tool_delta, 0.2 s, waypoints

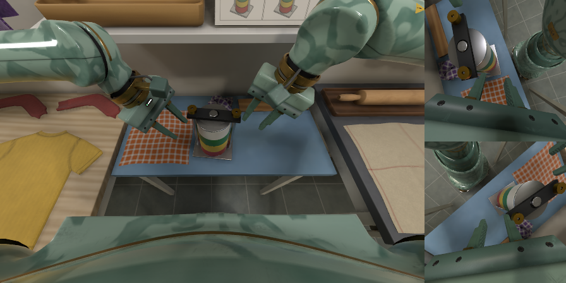R 108 289 221, -26 96 0, -87 -24 42, 38. L -92 307 212, 45 89 0, -50 26 -82, 40. Base. Camera 506, 0 88 48, 100 0 0

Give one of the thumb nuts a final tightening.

R502502500505500484500 L495503502507507491500 B500500500
